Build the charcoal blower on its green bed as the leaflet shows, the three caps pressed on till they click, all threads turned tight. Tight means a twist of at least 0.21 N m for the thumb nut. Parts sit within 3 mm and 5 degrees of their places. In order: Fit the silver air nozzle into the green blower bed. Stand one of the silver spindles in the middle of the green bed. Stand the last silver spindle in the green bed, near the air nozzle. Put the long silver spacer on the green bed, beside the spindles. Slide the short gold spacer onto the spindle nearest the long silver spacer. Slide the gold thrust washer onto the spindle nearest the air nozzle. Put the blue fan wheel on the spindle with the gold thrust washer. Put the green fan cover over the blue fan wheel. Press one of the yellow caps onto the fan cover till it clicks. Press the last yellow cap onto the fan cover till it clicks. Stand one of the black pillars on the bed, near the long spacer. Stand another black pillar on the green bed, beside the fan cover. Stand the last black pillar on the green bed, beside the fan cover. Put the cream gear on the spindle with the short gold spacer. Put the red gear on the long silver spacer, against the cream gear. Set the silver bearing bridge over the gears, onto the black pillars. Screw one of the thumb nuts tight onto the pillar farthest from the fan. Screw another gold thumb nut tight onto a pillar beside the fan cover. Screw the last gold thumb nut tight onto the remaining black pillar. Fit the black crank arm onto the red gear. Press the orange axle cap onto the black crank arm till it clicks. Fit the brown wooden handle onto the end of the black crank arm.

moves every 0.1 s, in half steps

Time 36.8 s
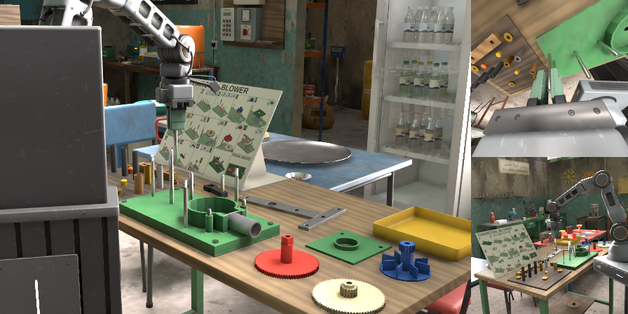C514 R462573605500600500547500411009e421485540

R548488405
R549486407
R550486406
R548488405
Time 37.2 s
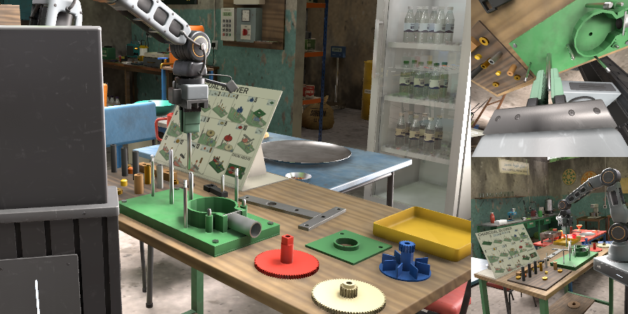C514 R473570583500600500547500411009e418483530

R548492405
R549508407
R546526415
R535554434
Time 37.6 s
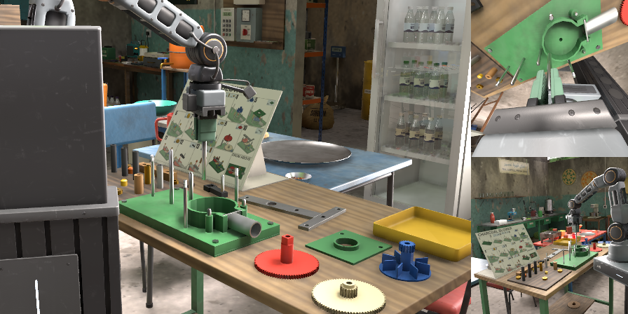C514 R483572563500600500546500411009e418483526

R525572457
R515564479
R505542493
R500522500
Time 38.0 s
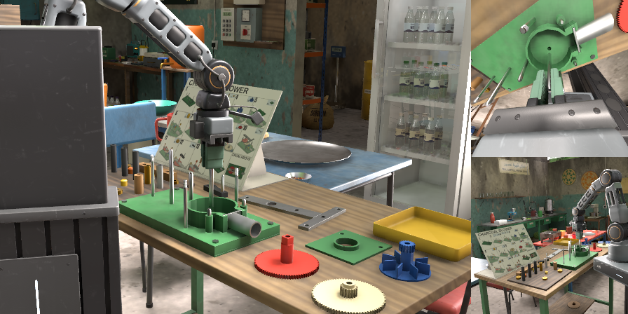C514 R487585557500600499547499412009e425484528

hold
hold
hold
hold
R503504499
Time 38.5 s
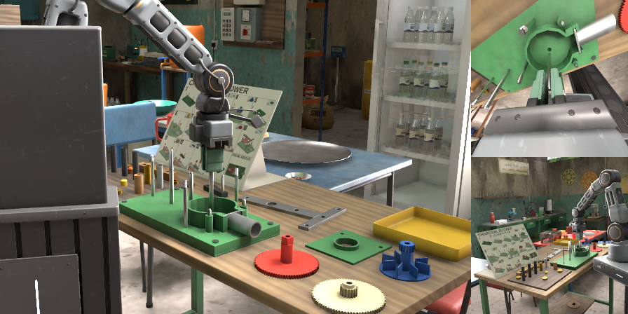C514 R487586557500600499547499411009e426484528

R503512499501500498500
R503520499
R500524500
R500522500
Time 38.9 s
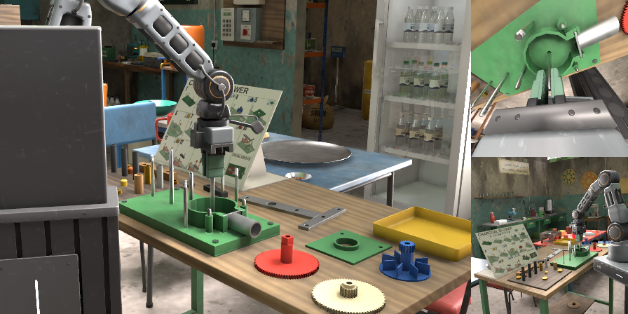C514 R487590557501600500547499411009e428485529

R500518500
R500520500
R500522500
R500520500
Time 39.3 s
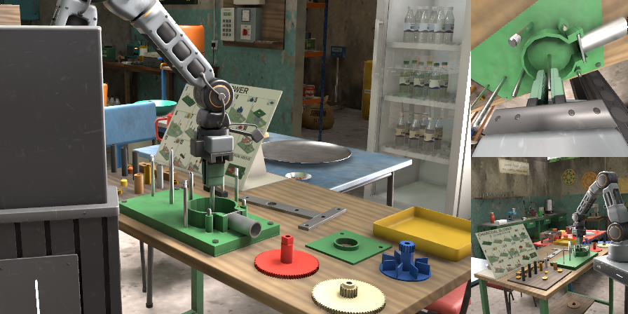C514 R487595557501600500547499412009e431486531

R500516500
hold
R500502500
hold
hold
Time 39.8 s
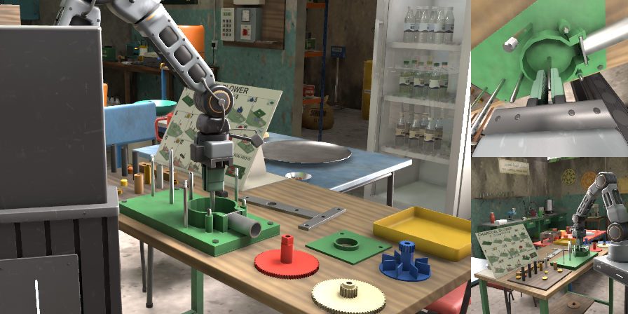C514 R487597557501600500547499412009e433486531

R500500500500500500509
hold
hold
hold
hold
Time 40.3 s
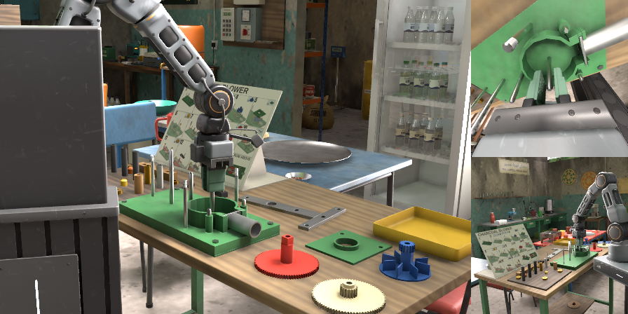C514 R487597557501600500547499411018e433486531

hold
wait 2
R500478500
R497458505500500500520
R485446529498500503500
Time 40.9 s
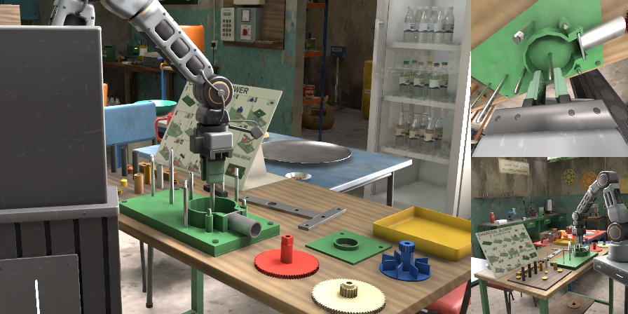C514 R486591558500600500546499411019e429485530

R472448556495500507500
R458466578495500511500
R449486591494500513500
R448500597491500516500
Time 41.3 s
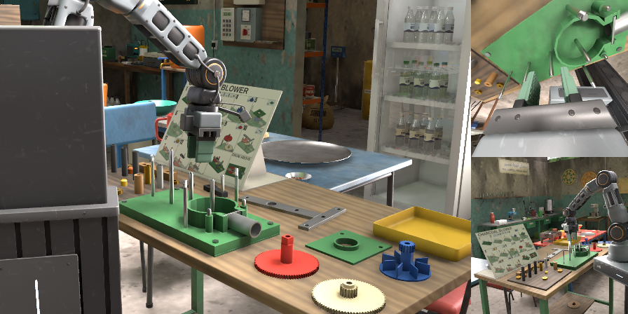C514 R477584576493600495547499412038e426485534

R448504597492500519500
R448506597493500517500
R448506597493500517500
R446506596492500519500
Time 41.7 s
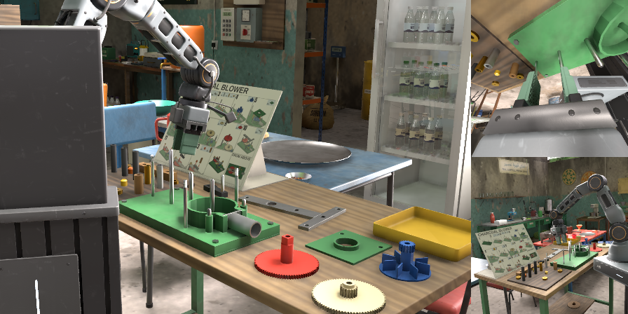C514 R465585598480597488547499412038e430489546

R448506597492500519500
R448508597493500517500
R448510597494500515500
R450516594495502514500
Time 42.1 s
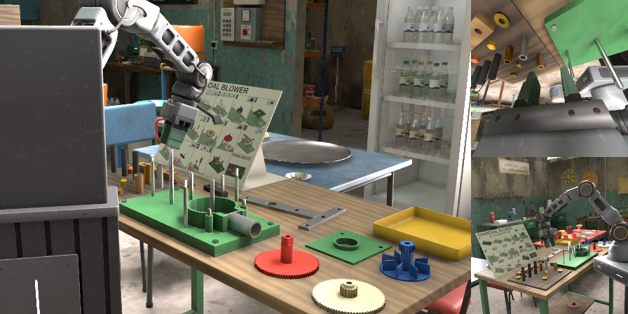C514 R453587619468593482547499412038e432498561

R454522585497502512500
R470528555497500508500
R487530525
R497520508
